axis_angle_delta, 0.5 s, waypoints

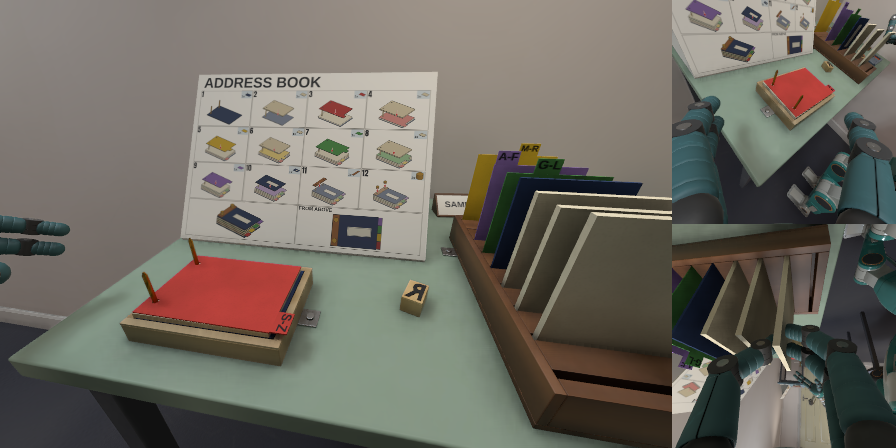R 365 -221 150, 18 57 -80, -98 15 -12, 0, tips 0 -10 145, 12 7 146, -12 7 146. L 362 315 107, 52 -73 -43, -71 -66 26, 126, tips 0 75 145, 12 -74 147, -12 -74 147. Base. Head 6 27. Camera 197 10 233, 89 10 -45, 11 -99 0

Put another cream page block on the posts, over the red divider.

right position: -0.4 1.2 5.7; rotation: 0.49 0.87 0.08 12.1; thumb: 0.0 3.0 -1.9; index: 0.0 -2.4 -1.3; middle: 0.0 -2.5 -1.3
left position: 0.0 0.0 0.0
base: 0.0 0.0 0.0
